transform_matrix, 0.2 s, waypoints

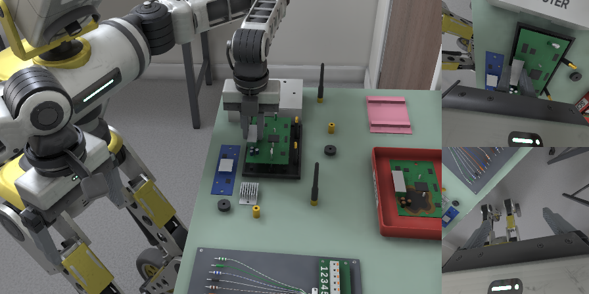R 301 -221 213, 0 0 -100, 0 -100 0, 110. L 294 222 53, 0 -1 -100, 90 44 0, 19. Base. Camera 733 -459 725, -46 60 -66, 82 56 -7
right matrix: 1.000 -0.001 0.000 0.301 -0.001 -1.000 0.001 -0.221 0.000 -0.001 -1.000 0.213; gripper: 0.110
left matrix: -0.436 0.900 0.001 0.294 0.900 0.436 -0.008 0.222 -0.008 -0.002 -1.000 0.053; gripper: 0.019
base: 0.000 0.000 0.000

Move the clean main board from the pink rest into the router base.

left matrix: -0.436 0.900 0.002 0.294 0.900 0.436 -0.007 0.222 -0.007 -0.002 -1.000 0.048; gripper: 0.009
